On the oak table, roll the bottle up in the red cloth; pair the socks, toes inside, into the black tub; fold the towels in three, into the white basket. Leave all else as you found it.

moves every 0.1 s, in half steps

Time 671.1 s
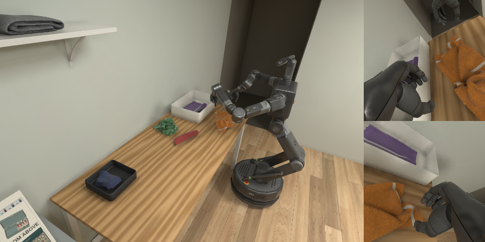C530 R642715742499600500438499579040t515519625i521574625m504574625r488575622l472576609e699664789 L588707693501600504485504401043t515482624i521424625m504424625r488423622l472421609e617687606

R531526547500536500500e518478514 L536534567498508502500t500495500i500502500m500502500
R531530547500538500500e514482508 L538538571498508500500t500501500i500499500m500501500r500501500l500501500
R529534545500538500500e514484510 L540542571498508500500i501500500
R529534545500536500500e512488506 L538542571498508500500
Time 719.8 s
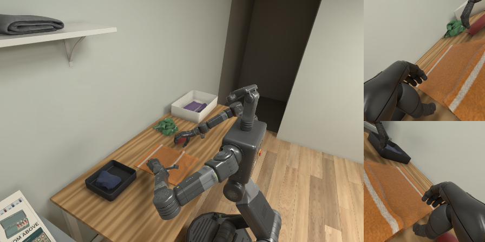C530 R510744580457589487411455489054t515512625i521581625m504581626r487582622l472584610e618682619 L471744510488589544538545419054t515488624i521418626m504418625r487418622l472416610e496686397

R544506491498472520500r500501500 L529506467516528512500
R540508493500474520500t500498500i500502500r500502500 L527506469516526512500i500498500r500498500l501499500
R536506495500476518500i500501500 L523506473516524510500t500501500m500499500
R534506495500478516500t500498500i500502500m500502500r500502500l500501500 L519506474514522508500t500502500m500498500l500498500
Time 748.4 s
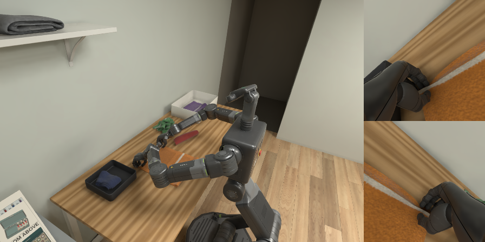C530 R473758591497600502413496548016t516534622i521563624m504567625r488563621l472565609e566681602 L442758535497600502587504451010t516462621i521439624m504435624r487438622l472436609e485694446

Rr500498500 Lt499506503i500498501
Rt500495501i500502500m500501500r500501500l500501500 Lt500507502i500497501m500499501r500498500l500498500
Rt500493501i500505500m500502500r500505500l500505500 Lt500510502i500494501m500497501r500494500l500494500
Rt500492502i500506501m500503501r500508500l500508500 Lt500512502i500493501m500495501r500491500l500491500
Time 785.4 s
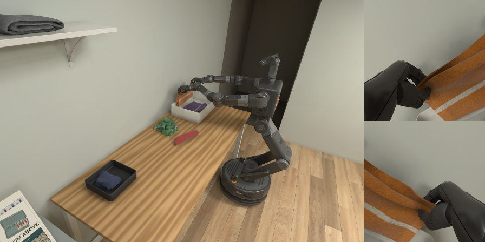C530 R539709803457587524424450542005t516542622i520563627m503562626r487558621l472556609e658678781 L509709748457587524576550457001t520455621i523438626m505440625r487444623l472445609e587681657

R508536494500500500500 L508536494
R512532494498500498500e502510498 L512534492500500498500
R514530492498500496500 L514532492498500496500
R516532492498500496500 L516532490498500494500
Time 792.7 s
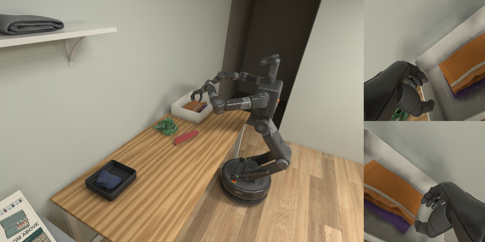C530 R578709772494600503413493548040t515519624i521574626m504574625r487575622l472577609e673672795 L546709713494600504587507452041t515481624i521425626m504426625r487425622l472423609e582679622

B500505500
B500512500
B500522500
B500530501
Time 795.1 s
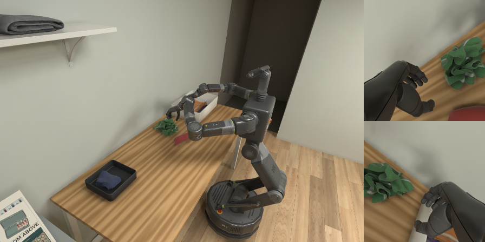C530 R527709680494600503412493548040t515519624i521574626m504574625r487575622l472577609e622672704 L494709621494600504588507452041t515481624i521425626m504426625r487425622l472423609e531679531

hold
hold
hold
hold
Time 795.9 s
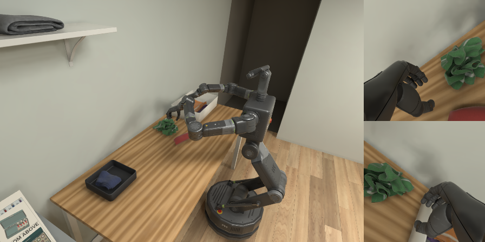C530 R527709680494600503412493548040t515519624i521574626m504574625r487575622l472577609e622672704 L495709621494600503588507452041t515481624i521425626m504425625r487425622l472423609e532679531

R494506494t500499500i500501500m500501500 L502496490512498496500t500501500i500499500r500499500
R490510492 L500496484520496496500m500499500
R488512490502500502500 L500498482522496494500i500498500m500499500r500498500l500499500
R488514490 L500496482526494493500t500501500
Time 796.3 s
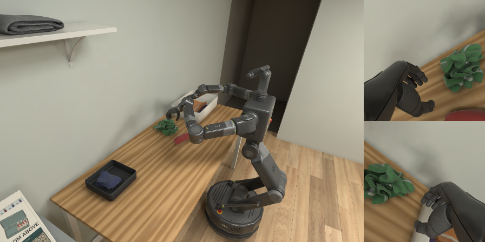C530 R524711679494600504412493547042t515519624i521575626m504575625r487575622l472577609e620673703 L494709619497599516589509456043t515482624i521424626m504424625r487424622l472422609e533682525

R486514490r500501500l500501500 L500496482526494491500t500501500m500499500l500498500
R484516490500500502500 L500496480528494491500m500499500
R484516488500500504500 L500496478530494491500t500502500i500499500m500498500r500499500
R482518486 L501498476534494491500m500499500
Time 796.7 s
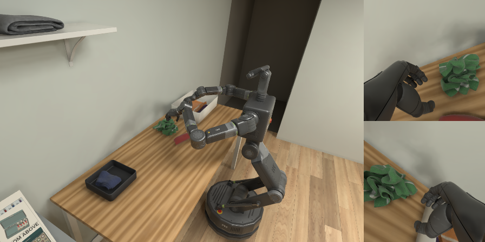C530 R521715677492600504412491547042t515519624i521575626m504575625r487576622l472578609e617675701 L494708616502594534592512462045t515483624i521423626m504423625r487423622l472420609e535685516

R482518486502500504500 L501496476534492491500i500498500m500499500r500498500l500499500
R480522488 L499498476536492489500m500499500
R480522488502500502500 L499498476536492489500t500501500l500498500
R478520488502502502500 L499500474538492489500m500499500
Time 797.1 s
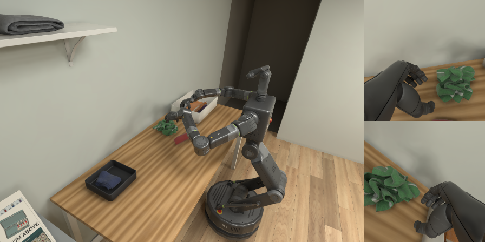C530 R517719675491599505413490547042t515519624i521575626m504575625r487576622l472578609e614677698 L494708612506583555594514469048t515484624i521422626m504422625r487421622l472419609e540689506

R478520486t500499500i500501500m500501500 L501498474538492489500t500502500i500499500m500499500r500499500e531512447
R478522486502500504500 L501498474540492489500m500499500e531510451
R480522486 L501498476538492489500i500498500m500498500r500498500l501499500
R480524488500500504500 L501500476538492489500
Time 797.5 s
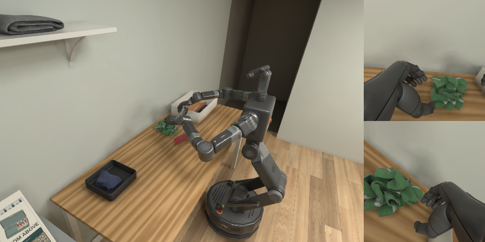C530 R512724672490599506413488548043t515518624i521576626m504576625r487576622l472578609e610680694 L494707608508566575597513478051t515486624i521420625m504420625r487420622l472418609e546692496

R478522486500500504500r500501500l500501500 L502498478538492489500t500502500l500498500
R478522488 L501500476538492489500i500499500r500499500l500499500
R480520486502500502500 L504500478538492489500i500499500m500499500r500499500l500499500
R480520488502500504500 L502500478536492489500
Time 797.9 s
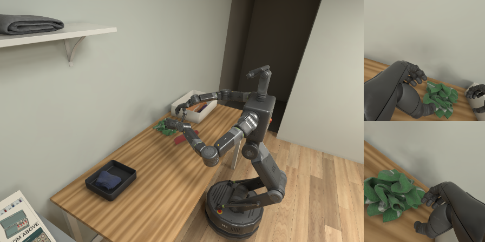C530 R508728670488599507413487548043t515518624i521576626m504576625r487577622l472579609e607682690 L493707604508547588598511485053t514487624i521419625m504419625r487419622l472416609e552695490

R482520488t500499500i500501500m500501500 L502500482536494489500t501501500i500498500m500498500r500498500l500499500
R482518490 L502500482534494491500i500499500m500499500
R482518488500500502500 L504502484532494491500t500502500i500498500m500498500l500499500
R484516490502502502500 L504500484530492491500i500499500m500499500l500499500
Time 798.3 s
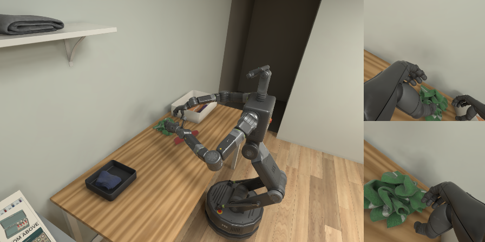C530 R503732668487599507413485547045t515517624i521577626m504577625r487577622l472579609e604684686 L493706601506526596599507492055t515488624i521418625m504418625r487417622l472415609e558701487

R486516490r500501500l501501500e486502480 L502500484528494491500t500502500m500499500r500499500l500498500
R486514492502500504500 L502500486526494491500i500499500m500499500l500499500
R488512492 L502500488524494493500r500498500l500499500
R490510494 L504500490522496494500t500501500i500499500m500499500
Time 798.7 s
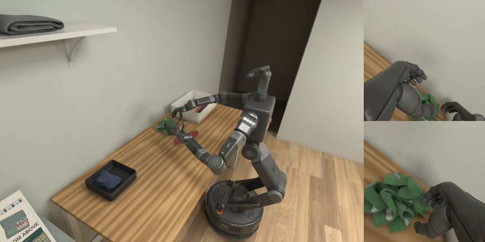C530 R500736666485599509414483548045t515517624i521577626m504577625r487578622l473580609e602685682 L493706597503507600600502497058t515490624i521417625m504416625r487416622l472413609e563709487

R492508494 L504498492518496496500i500499500
hold
hold
hold
L502498502500500500500
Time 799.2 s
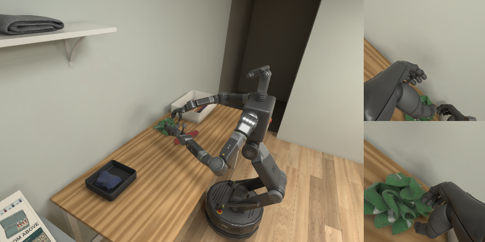C530 R499737665485598509414483547045t515517624i521577626m504577625r487578622l473580609e601686681 L493706597502500600600500498059t515491624i521416625m504416625r487415622l472413609e566712488

hold
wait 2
L506496502
hold
hold
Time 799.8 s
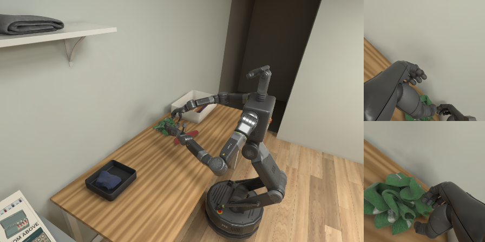C530 R499736665485598509414483547045t515517624i521577626m504577625r487578622l473580609e601686681 L493706597502500600600500498059t515491624i521416625m504416625r487415622l472413609e566713488

hold
R498514500
R494532498
R490548496
R490548496
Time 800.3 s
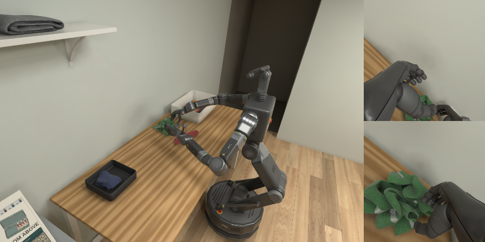C530 R497742665485599508414483548045t515517624i521577626m504577625r487578622l473580609e600689678 L493706597502500600600500498059t515491624i521416625m504416625r487415622l472413609e566713488

R494542500
R498532500
R498526502
R498522502
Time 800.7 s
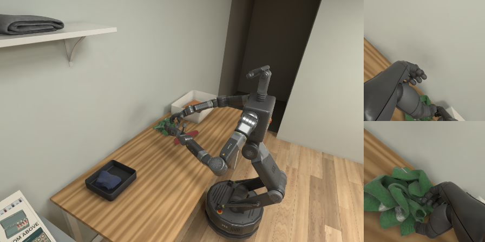C530 R496749665485599509414483548045t515517624i521577626m504577625r487578622l473580609e599692675 L493706597502500600600500498059t515491624i521416625m504416625r487415622l472413609e566713488

R500520502
R500514500
R500508502
hold
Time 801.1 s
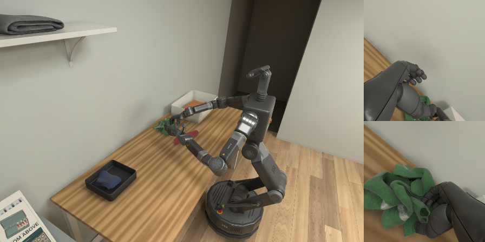C530 R495753665485599509414483547045t515517624i521577626m504577625r487578622l473580609e599694673 L493706597502500600600500498059t515491624i521416625m504416625r487415622l472413609e566713488

hold
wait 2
Rt500506500i500494500m500494500r500494500l500495500
Rt500511500i500488500m500489500r500489500l500489500
Rt500512500i500487500m500488500r500488500l500488500
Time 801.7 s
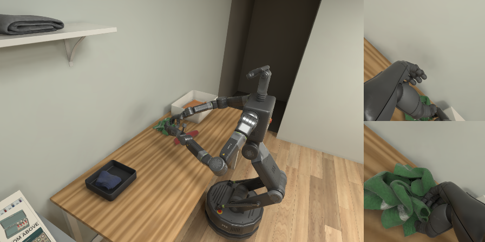C530 R495753665485598509414483547035t515522624i521572626m504572625r487573622l473575609e599694673 L493706597502500600600500498059t515491624i521416625m504416625r487415622l472413609e566713488

Rt500511500i500487500m500488500r500488500l500488500
Rt500509500i500493500m500495500r500495500l500495500
Rt500503500i500495500m500495500r500495500l500495500
Rt500503500m500496500r500496500l500496500
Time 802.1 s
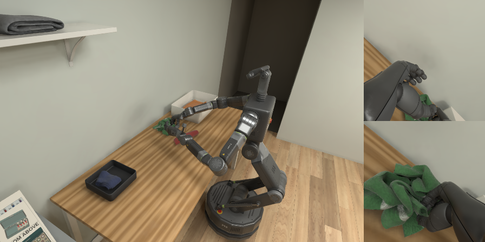C530 R495753665485598509414483547013t515533624i521560626m504562625r487562622l473564609e599694673 L493706597502500600600500498059t515491624i521416625m504416625r487415622l472413609e566713488

Rt501507498i500493498m500497499r500492500l500492500
Rt503522492i500486495m500494497r500492500l500492500
Rt504530486i499482492m500492496r500493500l500493500
Rt505535480i499479490m501490495
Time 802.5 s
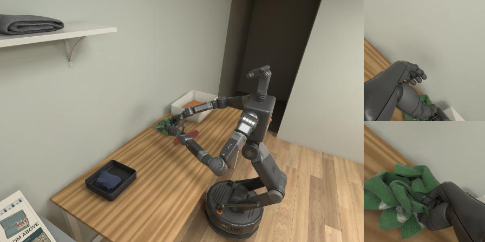C530 R495753665485598509414483547003t516538623i521556625m504557624r487554622l472555609e599694673 L493706597502500600600500498059t515491624i521416625m504416625r487415622l472413609e566713488

Rt505536479i498478489m501490496
Ri500477489
Rt506536479m500490496
Ri499476489m500489496r500498500l500499500
Rt506537478m500489495
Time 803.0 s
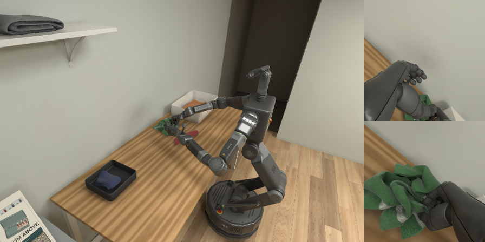C530 R495753665485598509414483547002t515539623i520556625m504556624r487551622l472553609e599694673 L493706597502500600600500498059t515491624i521416625m504416625r487415622l472413609e566713488

Ri500475488l500498500
Rt506538478m501488495
R504494500i499475488
R504482500
R502466502500500502500i499474488r500499500l500499500e498480510
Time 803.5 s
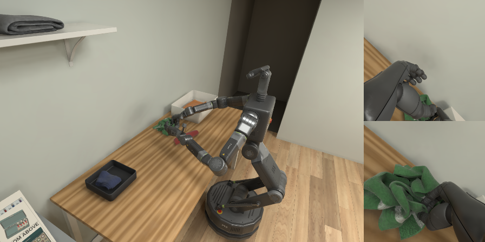C530 R495751665485598509414483547002t516539623i522555626m504556625r487550622l472552609e599694673 L493706597502500600600500498059t515491624i521416625m504416625r487415622l472413609e566713488

R500450502t505539477e498472514
R502442502502500502500m500488494r500498500e498470516
R502434502502500502500i498474487m500488494e498472516
R502428502t506540477l500499500e500470516
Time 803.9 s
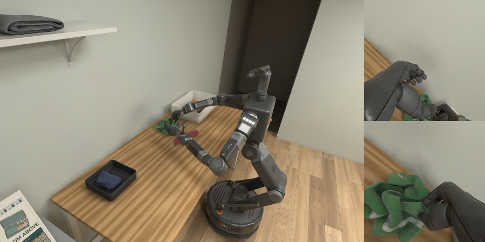C530 R495740665483598510414481547002t515539623i521555626m503555625r487549622l472551609e599688677 L493706597502500600600500498059t515491624i521416625m504416625r487415622l472413609e566713488

R502424502500500504500e498468516
R504424502m502487494e500466516
R504420504502500504500i497473487e500464516
R506418504502500504500e498462514
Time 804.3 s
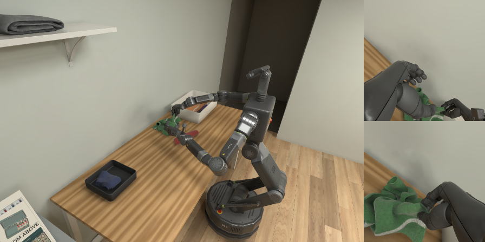C530 R495726666481598511415478547001t516539624i522555626m505555625r487548622l472550609e599682680 L493706597502500600600500498059t515491624i521416625m504416625r487415622l472413609e566713488

R506414502502500504500t505540476
R508410504502500504500t505541476r500499499
R508404506502500506500
R508400506504500506500l500499500
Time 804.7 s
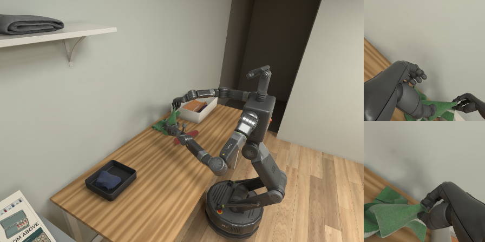C530 R496709666478597512415475547001t516539624i522555626m505556625r487547621l472550609e600675683 L493706597502500600600500498059t515491624i521416625m504416625r487415622l472413609e566713488

R508396504504500506500e504448510
R510398504504500506500
R510396504504500508500
R510396504504500508500
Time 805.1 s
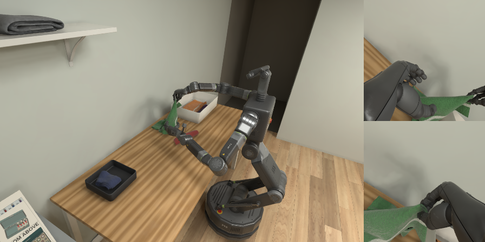C530 R497689667474595515417470546001t516539624i522555626m505556625r487547621l472549609e601665685 L493706597502500600600500498059t515491624i521416625m504416625r487415622l472413609e566713488

R510396504504500508500
R510396504502500506500e500448496
R510394502502500506500e502446494
R510392502504500508500e502444492
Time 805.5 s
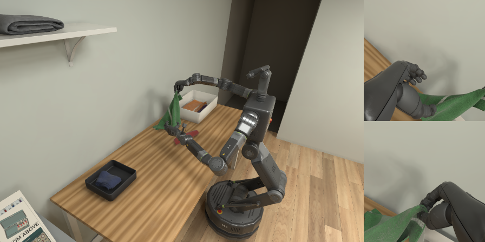C530 R498670668470594517418465545001t516539624i522555626m505556625r487547621l472549609e601656685 L493706597502500600600500498059t515491624i521416625m504416625r487415622l472413609e566712488

R510388500504500510500e504446490
R510384500504500510500e500444484
R512384500504500508500i497472486e500444480
R512384500506500508500e506442480
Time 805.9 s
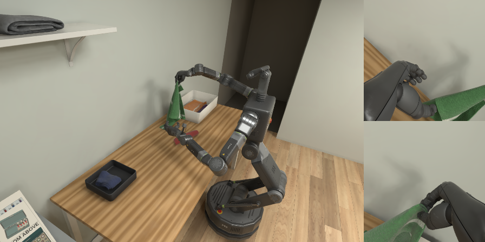C530 R499648667464591520420459544001t516539624i521555627m505556625r487547621l472549609e602646683 L493706597502500600600500498059t515491624i521416625m504416625r487415622l472413609e566713488

R512390500506500510500
R512400500504500508500
R510414500502500508500
R508430500502500506500
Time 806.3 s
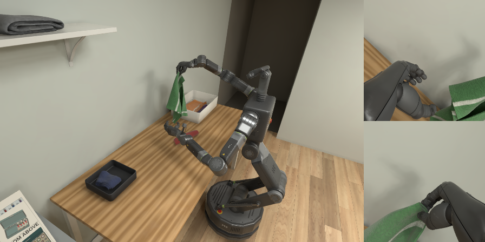C530 R501630667460589522422454543001t516539624i521555627m505556625r487547621l472549609e602636679 L493706597502500600600500498059t515491624i521416625m504416625r487415622l472413609e566713488

R506456500
hold
hold
R504498502
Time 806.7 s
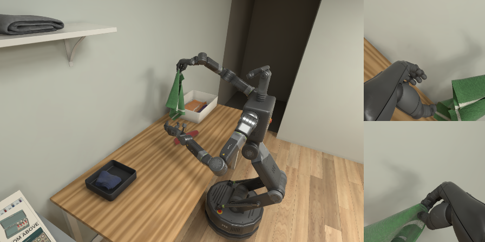C530 R501627667459588523423453543001t516539624i521555627m505556625r487547621l472549609e602634677 L493706597502500600600500498059t515491624i521416625m504416625r487415622l472413609e566713488

hold
hold
hold
hold
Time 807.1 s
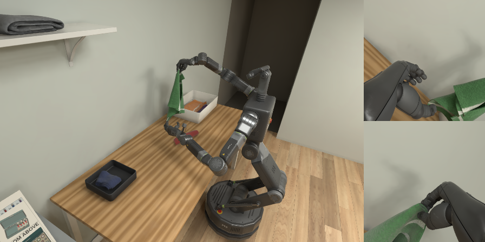C530 R501627667459588523423453543001t516539624i521555627m505556625r487547621l472549609e602634677 L493706597502500600600500498059t515491624i521416625m504416625r487415622l472413609e566713488

hold
hold
hold
hold
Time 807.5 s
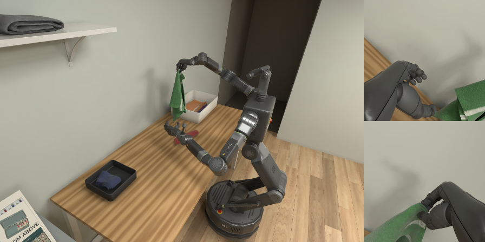C530 R501627667459588523423453543001t516539624i521555627m505556625r487547621l472549609e603634677 L493706597502500600600500498059t515491624i521416625m504416625r487415622l472413609e566713488

hold
hold
hold
hold
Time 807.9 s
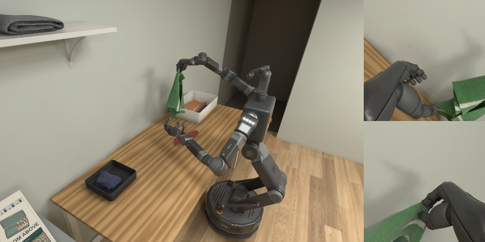C530 R501627667459588523423453543001t516539624i521555627m505556625r487547621l472549609e603634677 L493706597502500600600500498059t515491624i521416625m504416625r487415622l472413609e566713488

hold
hold
hold
hold
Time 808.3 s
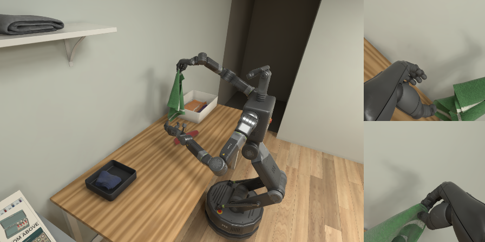C530 R501627667459588523423453543001t516539624i521555627m505556625r487547621l472549609e603634677 L493706597502500600600500498059t515491624i521416625m504416625r487415622l472413609e566713488

hold
hold
hold
hold
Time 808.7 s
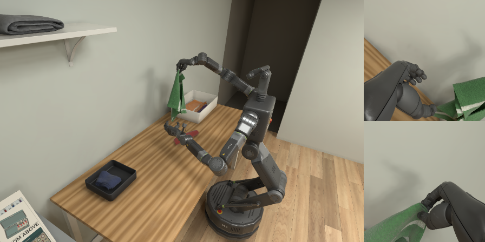C530 R501627667459588523423453543001t516539624i521555627m505556625r487547621l472549609e603634677 L493706597502500600600500498059t515491624i521416625m504416625r487415622l472413609e566713488

hold
hold
hold
hold
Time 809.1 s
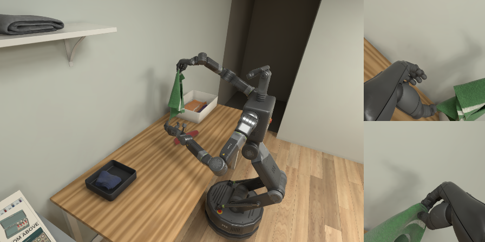C530 R501627667459588523423453543001t516539624i521555627m505556625r487547621l472549609e603634677 L493706597502500600600500498059t515491624i521416625m504416625r487415622l472413609e566713488

hold
hold
hold
hold
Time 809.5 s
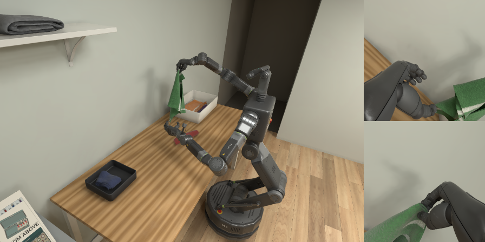C530 R501627667459588523423453543001t516539624i521555627m505556625r487547621l472549609e603634677 L493706597502500600600500498059t515491624i521416625m504416625r487415622l472413609e566713488

hold
hold
hold
hold
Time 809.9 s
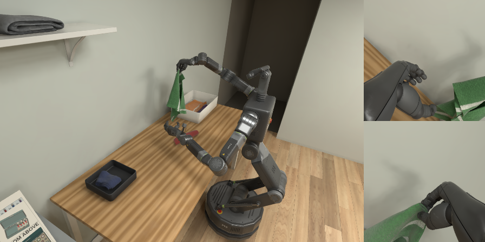C530 R501627667459588523423453543001t516539624i521555627m505556625r487547621l472549609e603634677 L493706597502500600600500498059t515491624i521416625m504416625r487415622l472413609e566713488

hold
hold
hold
hold
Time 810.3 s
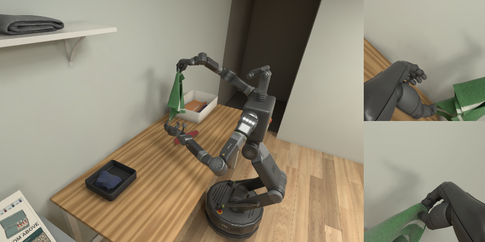C530 R501627667459588523423453543001t516539624i521555627m505556625r487547621l472549609e603634677 L493706597502500600600500498059t515491624i521416625m504416625r487415622l472413609e566713488

hold
hold
hold
hold
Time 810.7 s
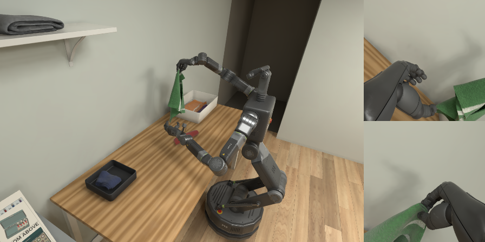C530 R501627667459588523423453543001t516539624i521555627m505556625r487547621l472549609e603634677 L493706597502500600600500498059t515491624i521416625m504416625r487415622l472413609e566713488

hold
hold
hold
hold
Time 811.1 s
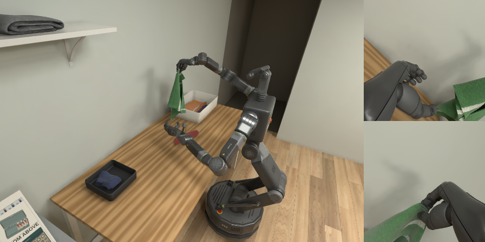C530 R501627667459588523423453543001t516539624i521555627m505556625r487547621l472549609e603634677 L493706597502500600600500498059t515491624i521416625m504416625r487415622l472413609e566713488

hold
hold
hold
hold
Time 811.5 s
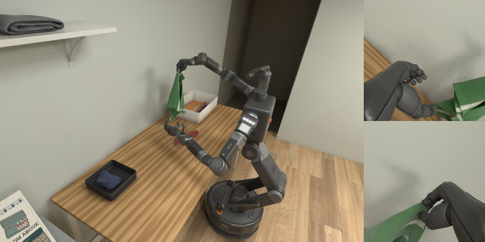C530 R501627667459588523423453543001t516539624i521555627m505556625r487547621l472549609e603634677 L493706597502500600600500498059t515491624i521416625m504416625r487415622l472413609e566713488

hold
hold
hold
hold
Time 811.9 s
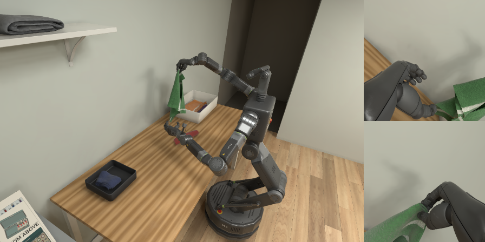C530 R501627667459588523423453543001t516539624i521555627m505556625r487547621l472549609e603634677 L493706597502500600600500498059t515491624i521416625m504416625r487415622l472413609e566713488

hold
hold
hold
hold
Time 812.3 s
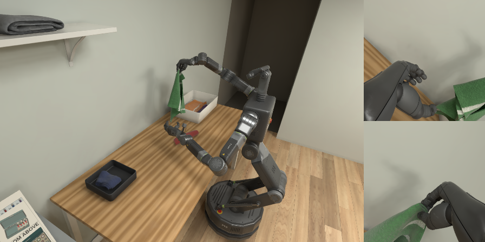C530 R501627667459588523423453543001t516539624i521555627m505556625r487547621l472549609e603634677 L493706597502500600600500498059t515491624i521416625m504416625r487415622l472413609e566713488

hold
hold
hold
hold
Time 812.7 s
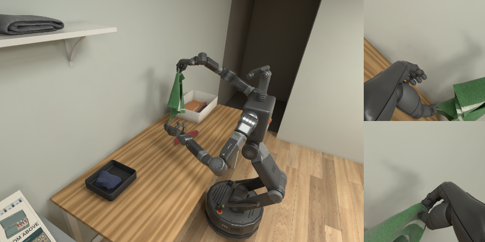C530 R501627667459588523423453543001t516539624i521555627m505556625r487547621l472549609e603634677 L493706597502500600600500498059t515491624i521416625m504416625r487415622l472413609e566713488

hold
hold
hold
hold
